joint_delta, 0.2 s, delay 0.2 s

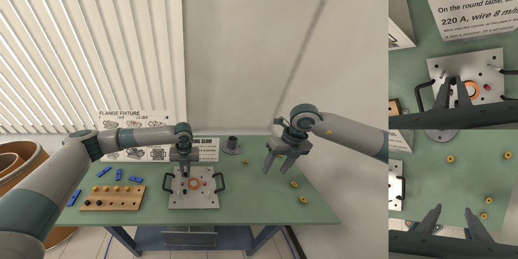R joints 79 63 -72 124 -89 100 -120, 488 -338 297, 0 0 -100, 0 -100 0, 66. L joints 78 23 -87 106 79 -91 83, 548 43 191, 0 0 -100, 0 -100 0, 16. Torso joints 716. Base. Head 0 35. Camera 144 -2 758, 81 0 -58, 0 -100 0

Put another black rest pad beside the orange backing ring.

L496500498498495503499484 B500500500
